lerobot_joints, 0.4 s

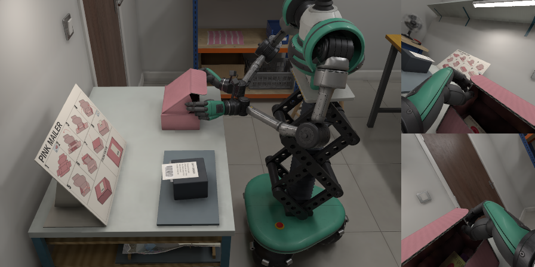R joints 27 29 -68 102 -63 -87 160, 517 -103 112, 97 19 -18, 25 -88 41, 0, tips 18 39 124, 23 57 126, 7 49 124, -10 43 56, -22 42 51. L joints 11 26 -49 104 -75 -69 158, 518 118 111, 95 -25 -16, -30 -86 -41, 0, tips 18 -41 125, 23 -58 126, 6 -52 124, -10 -43 56, -22 -42 51. Torso joints 305. Base. Camera 480 1403 901, 0 -81 -58, -100 0 0
{"right_j1.pos": 27.4, "right_j2.pos": 29.2, "right_j3.pos": -68.3, "right_j4.pos": 102.3, "right_j5.pos": -63.5, "right_j6.pos": -86.9, "right_j7.pos": 159.6, "right_grip.pos": 0, "right_thumb_x.pos": 18.2, "right_thumb_y.pos": 39.2, "right_thumb_z.pos": 124.2, "right_index_x.pos": 22.7, "right_index_y.pos": 56.7, "right_index_z.pos": 125.8, "right_middle_x.pos": 6.6, "right_middle_y.pos": 49.5, "right_middle_z.pos": 124.1, "right_ring_x.pos": -10.5, "right_ring_y.pos": 43.1, "right_ring_z.pos": 55.8, "right_little_x.pos": -21.9, "right_little_y.pos": 41.6, "right_little_z.pos": 51.1, "left_j1.pos": 10.8, "left_j2.pos": 25.5, "left_j3.pos": -48.8, "left_j4.pos": 104.4, "left_j5.pos": -75.3, "left_j6.pos": -68.9, "left_j7.pos": 157.9, "left_grip.pos": 0, "left_thumb_x.pos": 17.5, "left_thumb_y.pos": -41.4, "left_thumb_z.pos": 124.5, "left_index_x.pos": 23.2, "left_index_y.pos": -58.5, "left_index_z.pos": 126.0, "left_middle_x.pos": 6.0, "left_middle_y.pos": -52.2, "left_middle_z.pos": 124.4, "left_ring_x.pos": -9.9, "left_ring_y.pos": -42.9, "left_ring_z.pos": 56.1, "left_little_x.pos": -21.9, "left_little_y.pos": -41.8, "left_little_z.pos": 50.5, "t1.pos": 305.4, "forward.pos": 0.0, "left.pos": 0.0, "turn_left.pos": 0.0}

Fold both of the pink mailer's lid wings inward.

{"right_j1.pos": 28.4, "right_j2.pos": 30.8, "right_j3.pos": -67.3, "right_j4.pos": 103.3, "right_j5.pos": -60.1, "right_j6.pos": -83.0, "right_j7.pos": 158.1, "right_grip.pos": 0, "right_thumb_x.pos": 17.2, "right_thumb_y.pos": 40.1, "right_thumb_z.pos": 123.7, "right_index_x.pos": 22.7, "right_index_y.pos": 55.7, "right_index_z.pos": 125.3, "right_middle_x.pos": 6.6, "right_middle_y.pos": 49.5, "right_middle_z.pos": 124.1, "right_ring_x.pos": -10.2, "right_ring_y.pos": 42.6, "right_ring_z.pos": 55.9, "right_little_x.pos": -21.1, "right_little_y.pos": 40.7, "right_little_z.pos": 51.9, "left_j1.pos": 11.3, "left_j2.pos": 23.7, "left_j3.pos": -48.1, "left_j4.pos": 104.6, "left_j5.pos": -72.6, "left_j6.pos": -69.6, "left_j7.pos": 153.2, "left_grip.pos": 0, "left_thumb_x.pos": 16.5, "left_thumb_y.pos": -42.8, "left_thumb_z.pos": 124.1, "left_index_x.pos": 23.2, "left_index_y.pos": -57.5, "left_index_z.pos": 125.6, "left_middle_x.pos": 6.0, "left_middle_y.pos": -52.2, "left_middle_z.pos": 124.4, "left_ring_x.pos": -10.1, "left_ring_y.pos": -42.7, "left_ring_z.pos": 56.0, "left_little_x.pos": -21.4, "left_little_y.pos": -41.4, "left_little_z.pos": 50.8, "t1.pos": 305.2, "forward.pos": 0.1, "left.pos": 0.0, "turn_left.pos": 0.0}
